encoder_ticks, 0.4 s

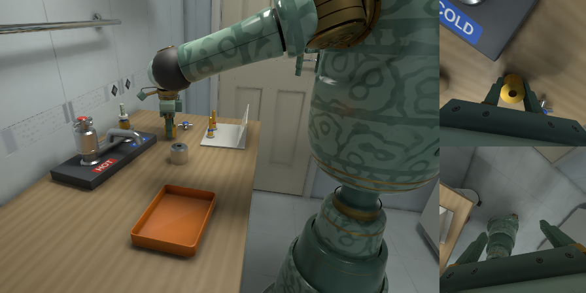R joints 93 54 -88 117 -127 111 -153, 414 -231 204, 0 0 -100, 0 -100 0, 110. L joints 64 43 -72 72 99 -96 115, 529 327 25, -1 0 -100, 85 -52 -1, 40. Torso joints 392. Base. Camera -266 698 409, 72 -53 -45, -58 -81 3
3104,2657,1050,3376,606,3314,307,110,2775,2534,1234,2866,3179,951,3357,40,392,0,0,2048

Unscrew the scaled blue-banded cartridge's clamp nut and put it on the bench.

3104,2657,1050,3376,606,3314,307,110,2764,2528,1234,2853,3165,968,3345,1,392,0,0,2048
